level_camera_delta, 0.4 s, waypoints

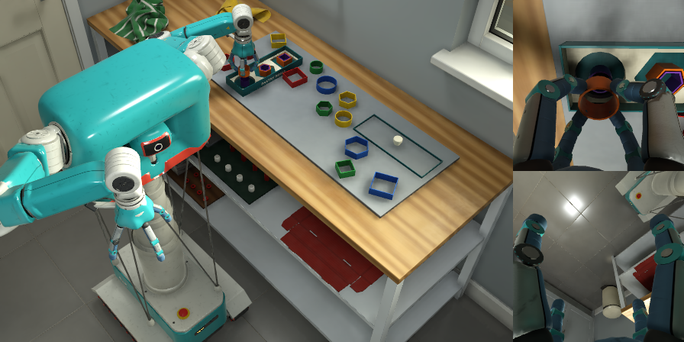R -268 1071 770, 0 100 0, 74 0 67, 126, tips 0 -73 123, 72 0 123, 0 72 123, -72 0 123. L -66 1370 1716, -1 100 0, 9 0 100, 37, tips 0 26 123, 25 0 123, 0 -25 123, -25 0 122. Base. Camera 1459, -1 75 67, 100 2 0

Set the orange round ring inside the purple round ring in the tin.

R500500500t500500500 L501520502499500498485t500491497i488500495m500512496r512500495 B500500500
